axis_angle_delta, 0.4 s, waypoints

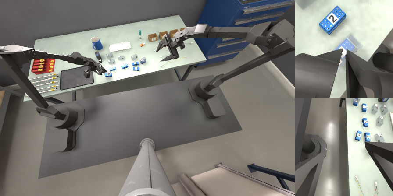R 314 -194 277, 13 62 -77, 91 23 34, 66. L 436 236 71, 19 -37 -91, -88 -48 1, 6. Camera -152 -11 779, 35 -7 -93, -21 -98 0

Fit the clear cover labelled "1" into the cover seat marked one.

right rotation: -0.87 -0.41 0.27 0.1
left position: 0.6 -6.4 2.8; rotation: -0.20 0.00 -0.98 2.6; gripper: 0.1
